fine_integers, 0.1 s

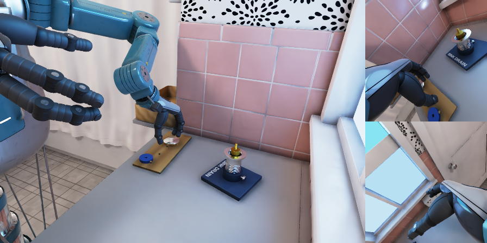R 476 -20 396, 57 75 -33, 67 -66 -34, 96, tips 15 -12 123, 21 106 124, 4 106 125. L 388 347 110, 1 1 -100, -28 -96 -1, 50, tips 15 -14 124, 24 -79 125, 6 -79 125. Base. Camera 695 -228 469, -38 82 -43, 90 43 3
47626,-2008,39581,-20318,-5738,-11977,9600,1502,-1202,12307,2122,10565,12425,405,10634,12532,38792,34675,10983,-30967,4459,-130,5043,1497,-1397,12425,2407,-7937,12530,624,-7944,12484,0,0,0

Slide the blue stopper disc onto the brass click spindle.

47628,-2014,39548,-20320,-5737,-11976,9600,1500,-1198,12309,2123,10560,12426,403,10630,12534,34030,33946,8693,-31257,717,32,5047,1516,-1363,12439,2404,-7944,12528,621,-8034,12477,-10,9,0
